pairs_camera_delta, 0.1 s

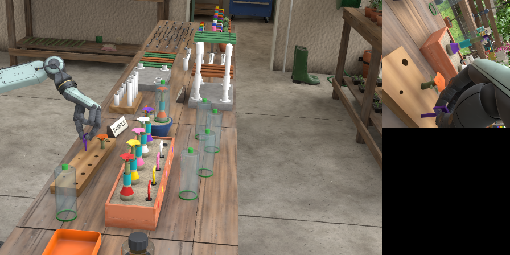R -365 26 1848, -5 99 -11, 99 3 -16, 4, tips 19 44 149, 31 68 150, 8 67 150, -13 49 80. Base. Camera 817, 5 -93 -37

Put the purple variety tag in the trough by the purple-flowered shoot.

position x=+0 y=+0 z=+0 grip=-4 thumb thumb_x=+0 thumb_y=+1 thumb_z=+0 index index_x=+0 index_y=-4 index_z=+0 middle middle_x=+0 middle_y=-4 middle_z=+0 ring ring_x=-1 ring_y=+0 ring_z=-1 | base forward=+0 left=+0 turn_left=+0.0
